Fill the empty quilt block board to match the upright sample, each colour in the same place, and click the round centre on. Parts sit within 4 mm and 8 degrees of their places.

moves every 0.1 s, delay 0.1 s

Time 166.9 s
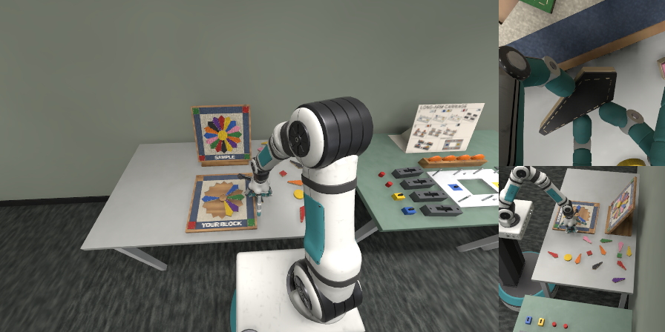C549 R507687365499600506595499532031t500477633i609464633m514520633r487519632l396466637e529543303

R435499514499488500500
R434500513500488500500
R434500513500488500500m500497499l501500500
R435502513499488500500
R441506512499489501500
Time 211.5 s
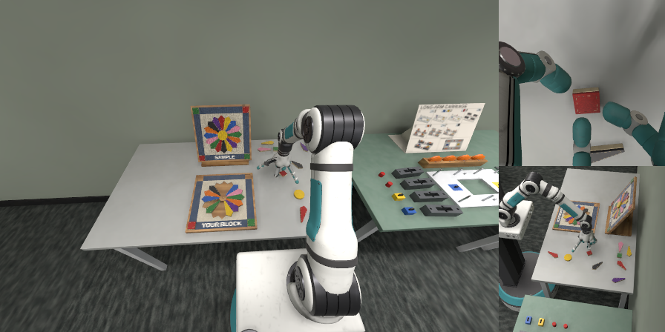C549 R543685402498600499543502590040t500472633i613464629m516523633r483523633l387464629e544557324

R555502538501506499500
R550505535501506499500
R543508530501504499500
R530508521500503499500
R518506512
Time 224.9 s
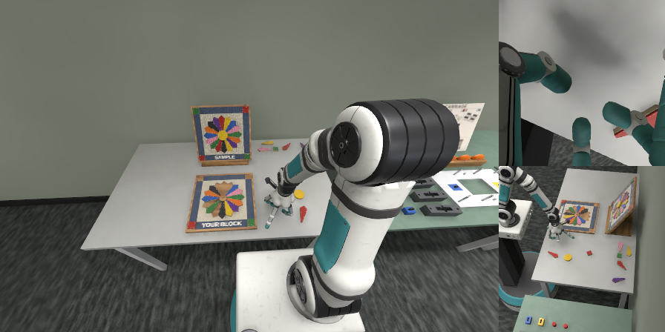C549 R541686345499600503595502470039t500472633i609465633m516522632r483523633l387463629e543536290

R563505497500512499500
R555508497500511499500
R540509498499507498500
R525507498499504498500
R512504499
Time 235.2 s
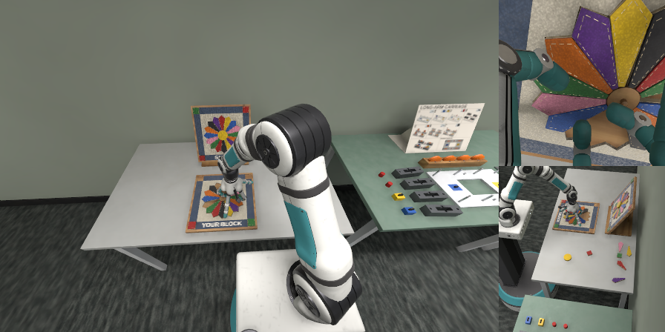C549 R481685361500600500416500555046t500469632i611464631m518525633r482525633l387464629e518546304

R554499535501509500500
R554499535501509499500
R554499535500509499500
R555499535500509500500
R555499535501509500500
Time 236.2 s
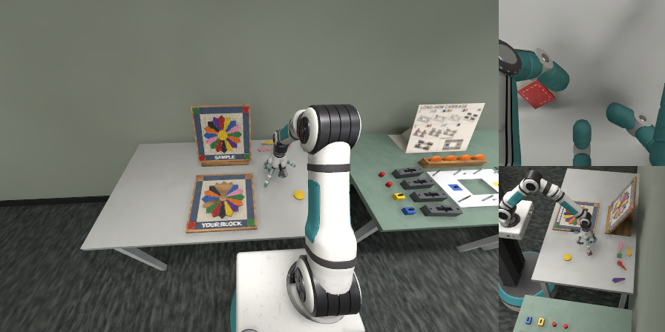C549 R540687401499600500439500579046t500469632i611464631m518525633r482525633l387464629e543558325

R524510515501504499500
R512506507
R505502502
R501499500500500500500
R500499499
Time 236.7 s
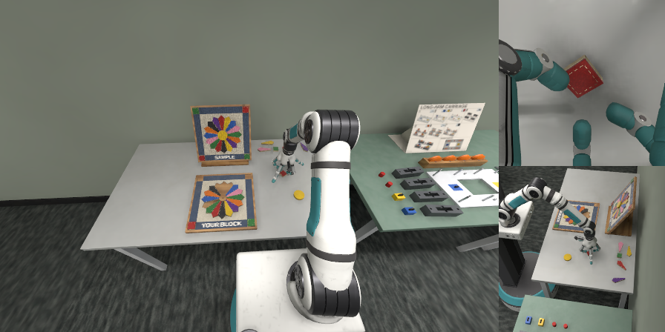C549 R549690407500600500443500582046t500469632i611464631m518525633r482525633l387464629e546562329

hold
hold
R500507499
R500515499
R499518499
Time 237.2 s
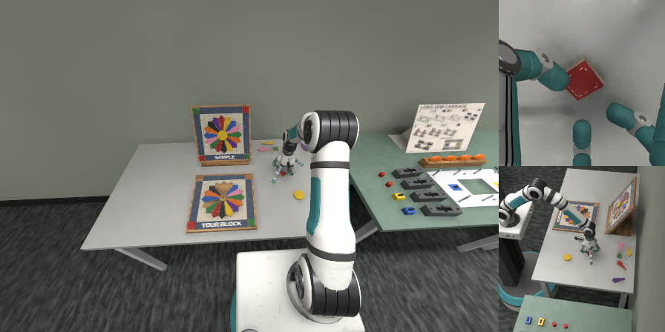C549 R549694407500600500443500582046t500469632i611464631m518525633r482525633l387464629e546564331

R499516499i502499498m499498500r501499500
R500511499t500503500m497496500r503496500
R501507499m497496500
R501503499m497496500r503496500
Rt500503500m497496500r503496500
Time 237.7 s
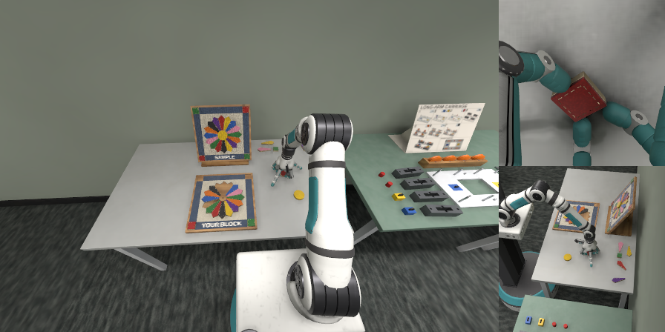C549 R548699407500600500443500582039t500472632i611464631m516522633r484522633l387464629e546567333

Rt500501500m497496500r503496500
Rm499499499r500499499
Rt500502499i500500499l502500502
Ri499500501l503501503
Ri498500501l504501503
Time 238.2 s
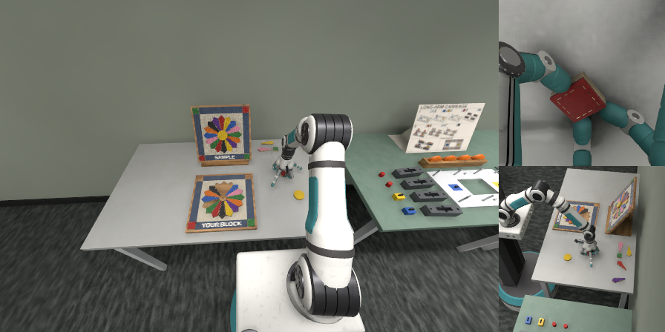C549 R548700407500600500443500582036t500472633i610464632m514520633r486520632l388464630e546567333

R501495499i499500500l503501503
R499489499
R494481499500502500500i496502503m501498499l504501503
R486475497500505501500l502501501
R473471495499508501500
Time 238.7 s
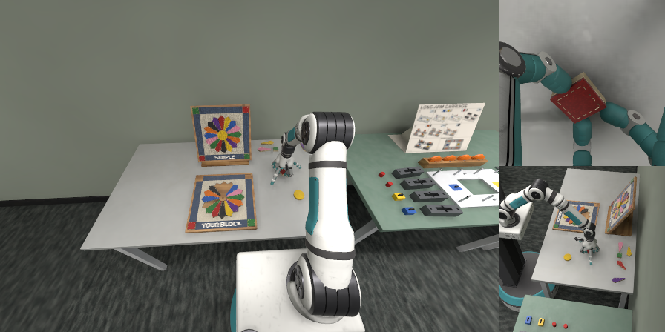C549 R546694407500600500445500583036t500472633i606465634m514521632r485521632l393465635e545564331

R460473493497512502500l502501502
R448483492496515502500
R442493491496517502500
R439500491496518502500t500502499r500498500l500500499
R440503491496518502500l497499498
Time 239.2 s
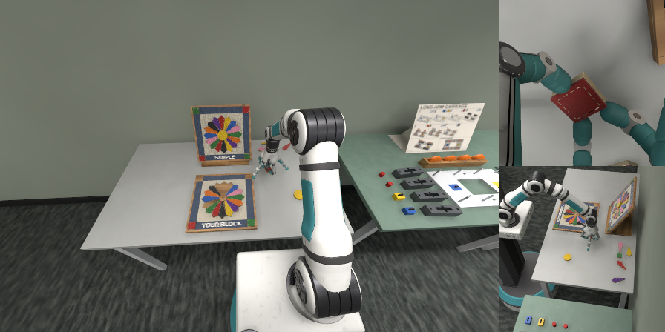C549 R518685403496600495471504596036t500472633i604467636m515520632r485521632l396466637e534560326

R445508491497516502500
R454512492497514502500m500499500l501500501
R468513494498510502500l502500501
R481511496499506502500
R492505498499503501500
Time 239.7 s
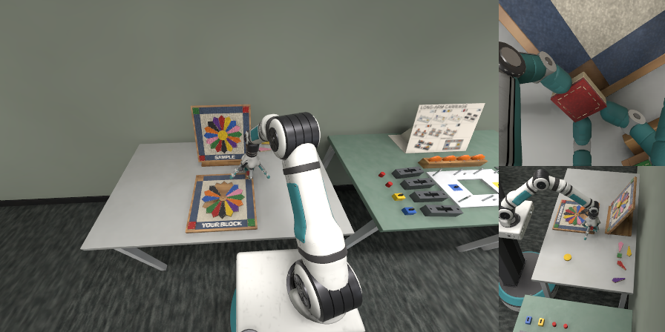C549 R497691399493599491492508599036t500472633i604467636m515521633r485521633l395466636e525564328

R498500500l501501501
hold
hold
R501504498
R501508497500500498500
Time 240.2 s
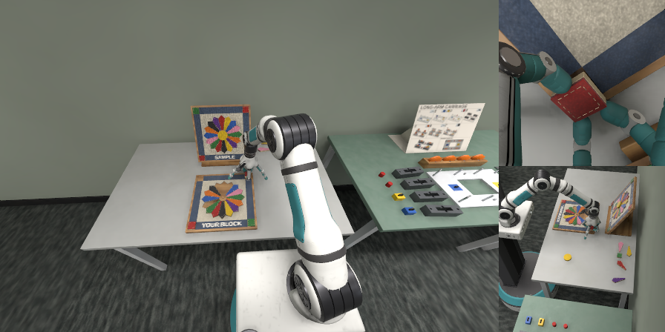C549 R496692399492599490494509599036t500472633i604467636m515521633r485521633l396467637e524565329

R501508498
R501504499
R502501501
R504500502
R503499502
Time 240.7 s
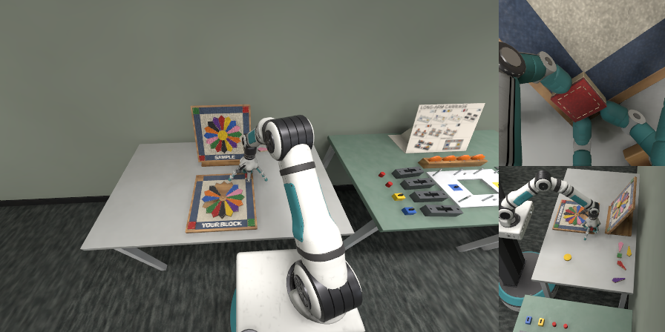C549 R496695399494599490494509599036t500472633i604467636m515521633r485521633l397467637e523567330

R502499501
R501500500503500498500
R501501499505500496500
R500501498506500495500
R500500498505500495500
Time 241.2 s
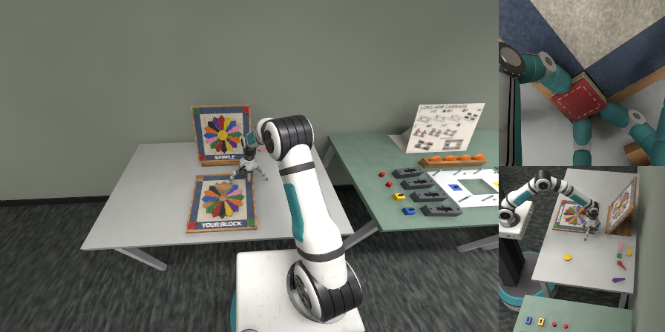C549 R497696400498600495494505600036t500472633i604467636m515521633r485521633l397467637e523567330

R500500498503500497500t500501500m500499500r500499500
R501500498502500498500t500499500m500501500r500501500
Rm501501500r499501500
R500501499t500499500r499501500
Rt500499500m501501500r499501500
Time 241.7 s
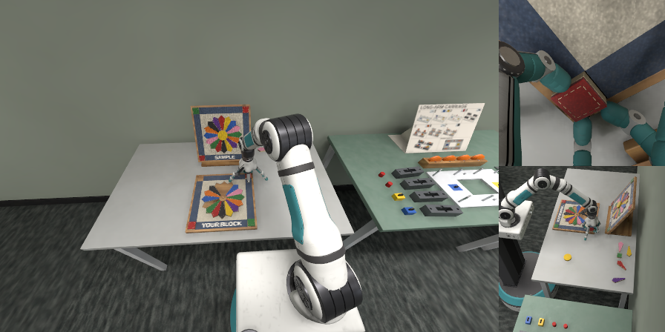C549 R496696400501600499494501600038t500471633i605466636m515521633r485522633l397467637e521565328

R501500499t500497500m502503500r498503500
R501497499t500497500m502503500
R501495498t500498500
R500495499
Ri501500500m501501500r499501500l499500499
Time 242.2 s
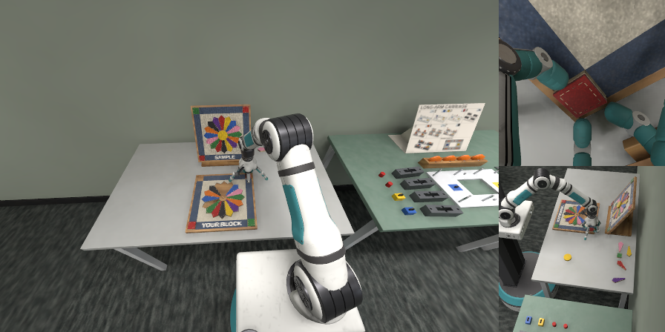C549 R497695399502600499494501600045t500468633i604466636m518524633r483524633l397467637e521565327

Ri505498497l495498496
R501499499i506498495l493497494
R501498499i505498495l493497494
R501494499t500501500l495498496
R502490499i505498495l497499497
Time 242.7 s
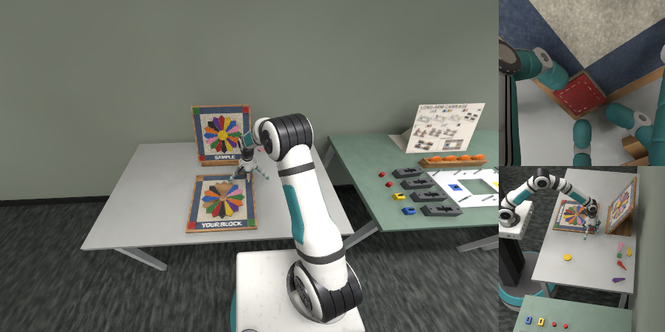C549 R496694400502600499494501600046t500468633i607465634m518525633r482525633l390464632e521565327

R507487501
R515485504l499500499
R528483509
R541484513500501501500i502499498
R551490516
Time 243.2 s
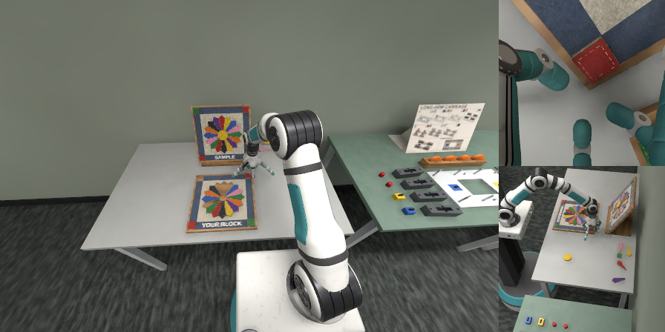C549 R507686403502600499495501600045t500469633i608465633m518525633r482525633l387463629e527561326

R557496519
R560499521
R560499520501501500500
R560499520i505499495
R560499520501501500500
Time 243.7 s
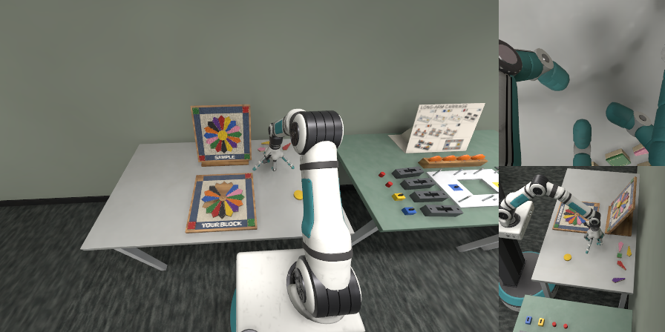C549 R535685413501600500496500600045t500469633i608465634m518525633r482525633l387463629e538563330

R560500520
R558501519500501500500
R553505517
R546508515
R532508511501500500500
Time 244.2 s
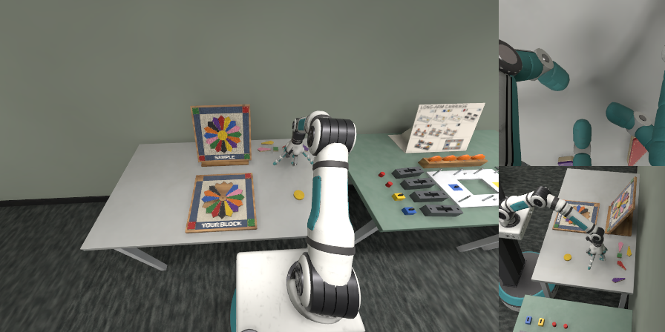C549 R564687424500600499497501600045t500469633i608465633m518525633r482525633l387463629e552572336

R520506507
R509503502
hold
hold
hold
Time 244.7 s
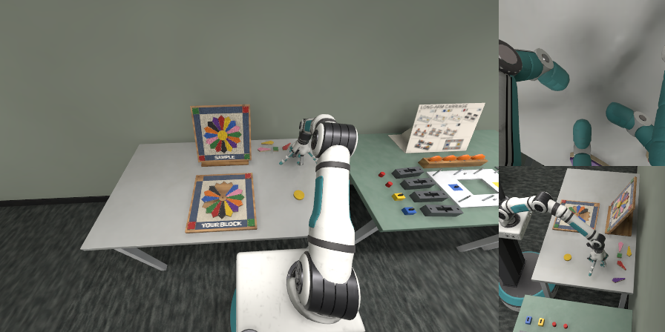C549 R572690427500600500497500600045t500469633i608465633m518525633r482525633l387463629e557577339

hold
hold
hold
R499499499
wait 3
B502502500
B510507500
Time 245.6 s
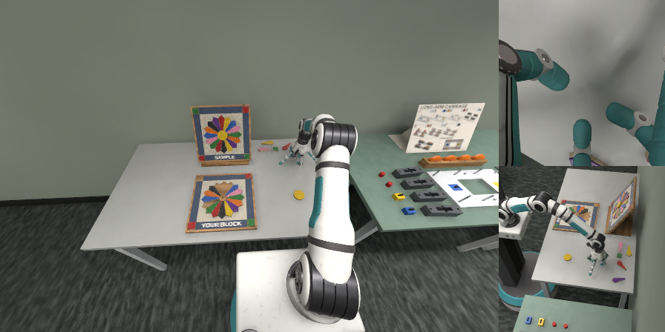C549 R571690427500600500497500600045t500469633i608465633m518525633r482525633l387463629e557577338

R500500500 B520514500
B530521500
B538526500
B543530500
B544531501
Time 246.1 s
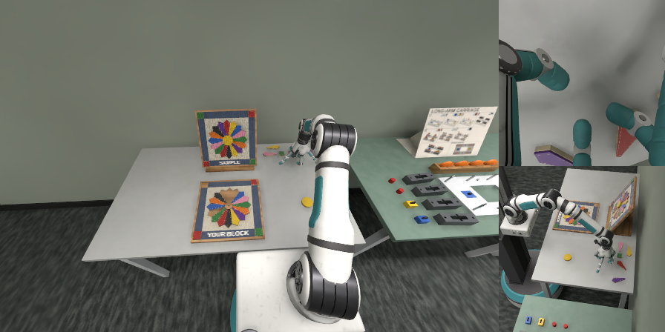C549 R571690427500600500497500600045t500469633i608465633m518525633r482525633l387463629e558578337

B543531501
B539528500
B533523500
B524517500
B514510500
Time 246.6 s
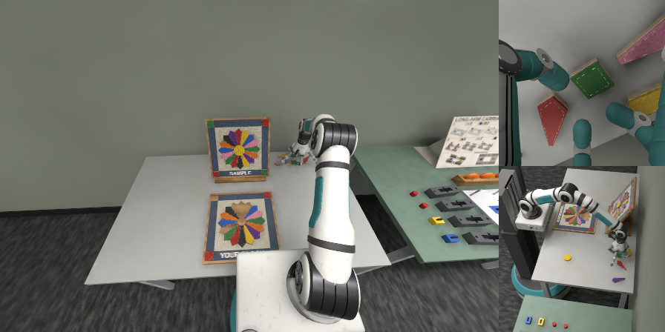C549 R572690426500600500497500600045t500469633i608465633m518525633r482525633l387463629e558577336

hold
hold
hold
hold
hold
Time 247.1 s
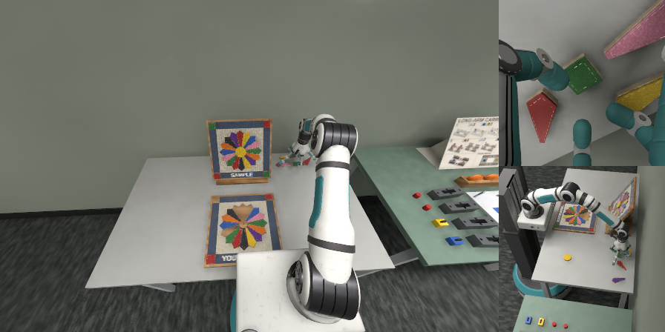C549 R571690427500600500497500600045t500469633i608465633m518525633r482525633l387463629e556577339

hold
hold
R500506498
R500514498
R500518498
R501515499m499498500r501498500
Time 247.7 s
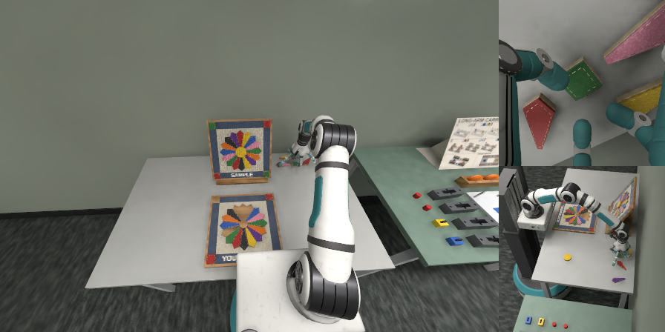C549 R571693427500600500497500600045t500469633i608465633m518525633r482525633l387463629e557579339

R500511498t500503500m497496500r503495500
R500506499m497496500
Rm497496500r503495500
Rt500504500m497496500r503495500
Rt500506500m497496500r504495500
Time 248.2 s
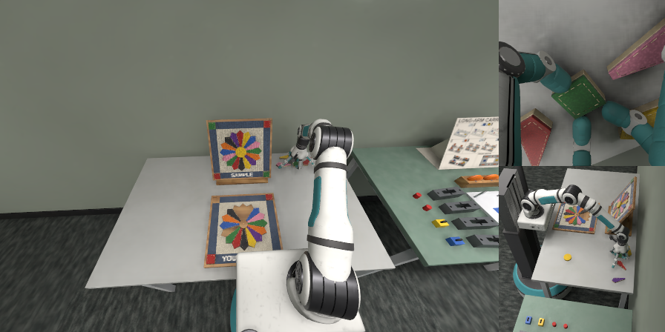C549 R571698426500600500497500600037t500472633i608465633m516521633r485521633l387463629e557582341

Rt500501499m498498499r500499499
R500500499t500502498i503499497m499498498r502497497l502501502
Ri502499498l505501504
Ri501500499r501498498l506502505
Ri500500499l506502505
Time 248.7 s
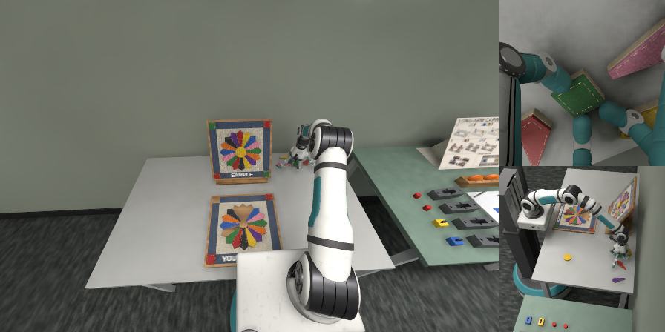C549 R571698427500600500497500600034t500473633i608465634m514520633r486519633l389464631e557582341

R501497499
R501493499i501499499m500498499l503501503
R499486495500499500500
R497479490500496500500
R493475479500491500500
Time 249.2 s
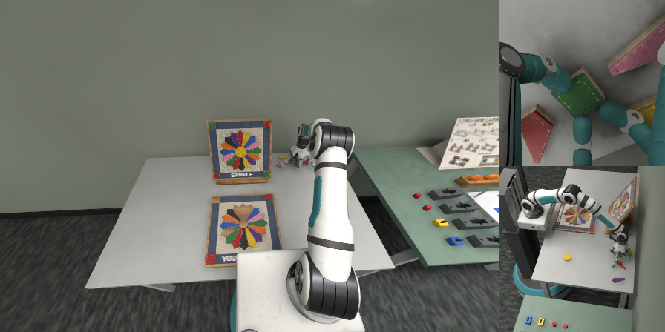C549 R571696426500600500496500600034t500473633i605466636m514520633r487519633l395466636e557580340

R488474466499484500500r500498499l499500499
R483479454499479499500
R479489446499475499500
R475497442498472499500l501500501
R473499442498471499500
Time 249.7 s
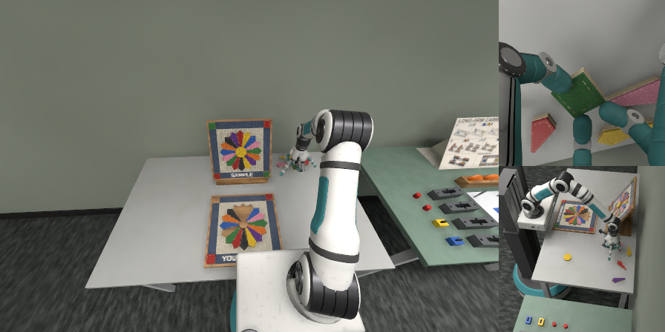C549 R564685407501600500466500594034t500473633i606465636m514520633r487519633l395466636e553560327

R471499444498471500500
R469499446498471500500r499498499l499499499
R467500448497470500500l497499498
R464499451497469500500
R462499454497468500500
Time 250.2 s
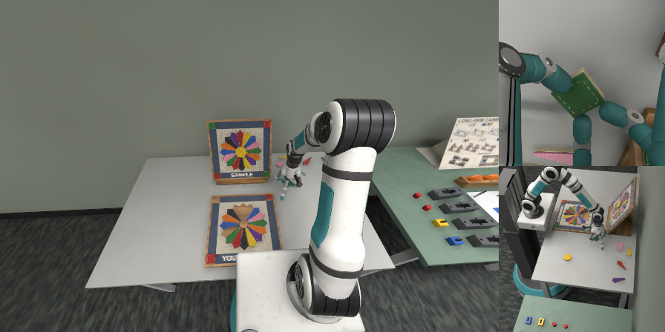C549 R548685378503600498422504563034t500473633i606465636m514520633r486519633l394465636e545546311

R460499456497468501500
R457500460497468501500
R455500465497467501500
R453500470497465501500
R452499475497465501500
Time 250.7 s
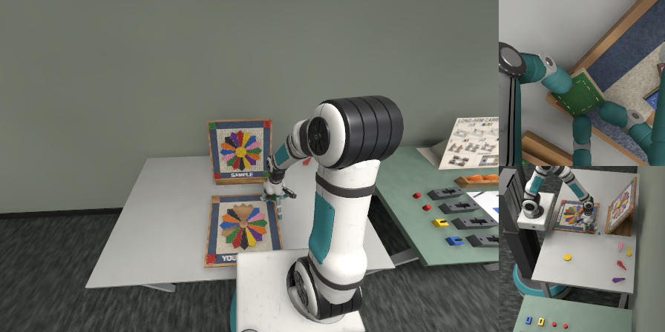C549 R526686356505600496400505507034t500473633i606465636m514520633r486519632l394466636e536540300

R450499481497465502500
R449499486497464502500
R448499492497464502500
R447499498496464502500
R447499504496464502500
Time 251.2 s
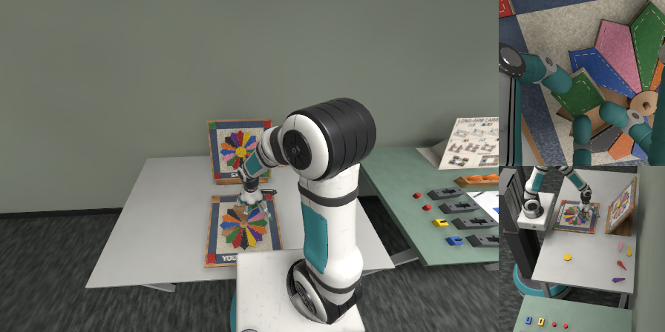C549 R500685346507600495417503444034t500473633i606465636m514520633r486519632l394466636e525541297

R447499508496465502500
R448500512496465503500
R449501516496465503500
R453504519497467503500
R458508519497470502500
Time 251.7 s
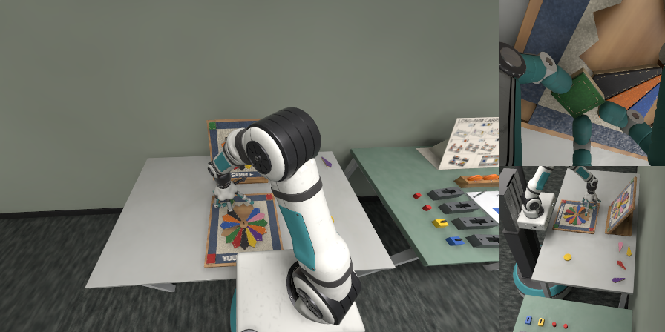C549 R472686351508599493470495405034t500473633i606465636m514520633r486519632l394466636e511548303

R468510516498477502500
R479509511499485502500
R490506506499492502500
R497502501500497501500
hold
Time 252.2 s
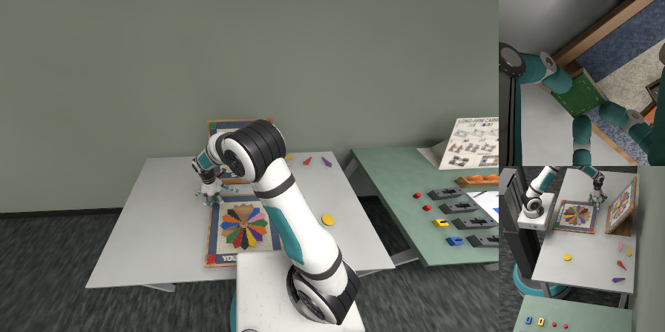C549 R456691358509599491507491401034t500473633i606465636m514520633r486519632l394466636e502558309

hold
hold
R501499500
hold
R502499500
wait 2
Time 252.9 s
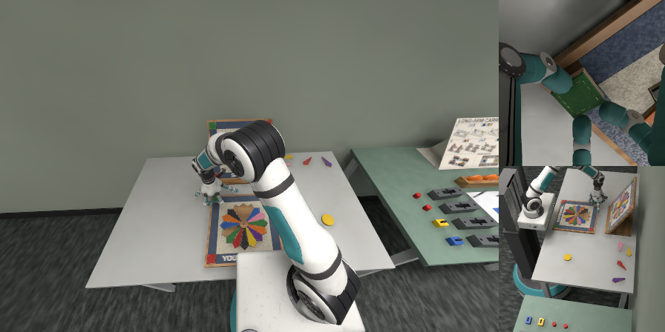C549 R456691358509599492507491401034t500473633i606465636m514520633r486519632l394466636e501558309

hold
R501502498503499500500
R500506497506499499500
R500506497
R500504499
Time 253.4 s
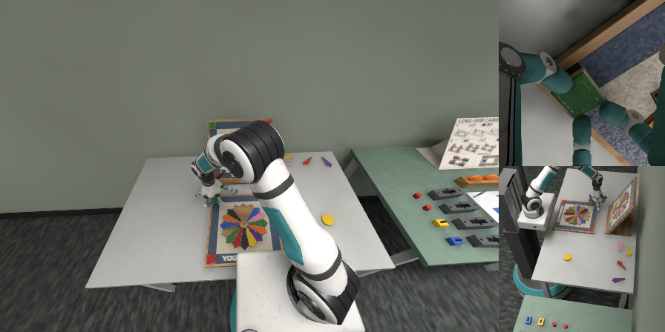C549 R456693358509600497508496400034t500473633i606465636m514520633r486519632l394466636e501558308

R500502501
R498500502
R498499502
R499499501501500501500
R501500500503500503500
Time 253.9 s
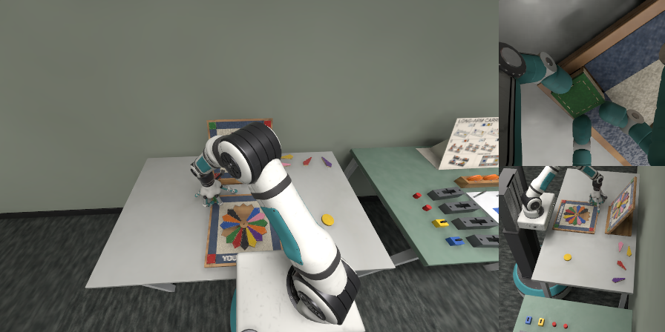C549 R455694359510600497508496400034t500473633i606465636m514520633r486519633l394466636e500559309

R502501499504500505500
R502501498505500506500
R502501498505500505500m500498499r500499500
R502501498503500503500t500501500i501500500m500499500l499500500
R501500499502500502500t500499500m500501500r500501500
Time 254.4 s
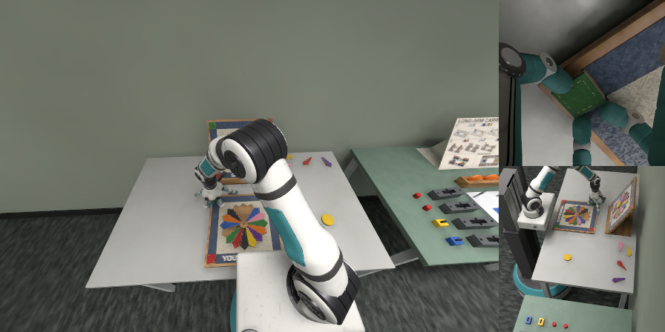C549 R455695359501600505508504400034t500473633i606465636m514520633r486520633l394466636e502556307

hold
Rt500498500i500500501m501501500r499501500l500499500
Rt500497500i502499498m503504500r497504500l498499498
Rt500496500i504499496m504505500r496505500l496499496
R501496499t500498500i505499496m503504500l495499496
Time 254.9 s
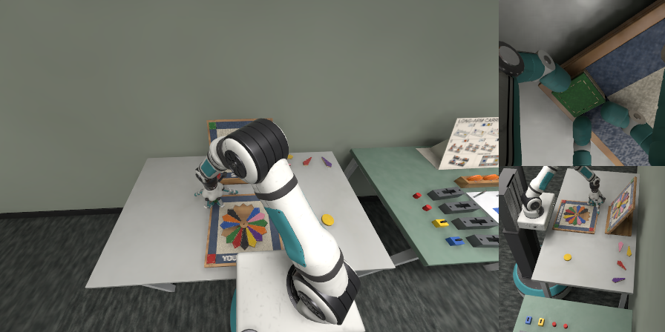C549 R455695359500600506508506400039t500470633i606465635m516522633r485522633l393465635e502556306

R501493499i504499496l493498494
R501494499l494498495
Ri504499497
Ri507497493l498499498
Ri508497493
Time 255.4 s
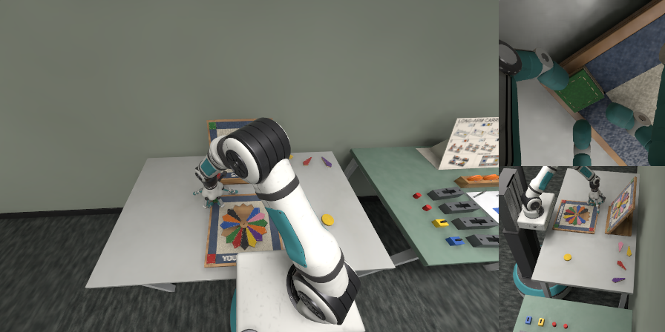C549 R455693359500600506508506400046t500469633i608465634m518525633r482525633l388464630e503555306

R502498499i505498495m499498500r501498500
R507491496500502500500t500501500m500499500r500499500
R514484493500505500500t500501499i499500500m499498499r501498499l501501501
R526480488500510501500t500500499i501500499m499499500r501499500l500500499
R538482484500515501500t500502500m499499500r501499500l500500499
